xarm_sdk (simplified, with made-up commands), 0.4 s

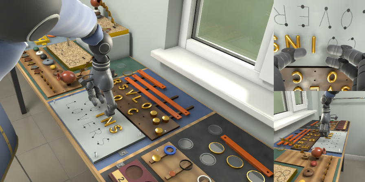R 524 121 27, -3 5 -100, -53 84 6, 43, tips 0 -40 166, 15 25 160, -15 25 160. Base. Camera 595 -680 623, 6 83 -55, 100 -6 2
arm.set_servo_cartesian([524.2, 120.5, 26.9, 176.3, 0.0, -147.8])
arm.set_gripper_position(239)
arm.move_thumb(0.0, -40.4, 166.0)
arm.move_index(15.2, 25.0, 159.8)
arm.move_middle(-15.2, 25.0, 159.9)
base.move(0.0, 0.0, 0.0)

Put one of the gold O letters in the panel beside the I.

arm.set_servo_cartesian([566.2, 190.2, 37.7, 179.6, 0.2, -147.6])
arm.set_gripper_position(170)
arm.move_thumb(0.0, -27.3, 158.6)
arm.move_index(15.2, 25.3, 159.7)
arm.move_middle(-15.2, 25.2, 159.8)
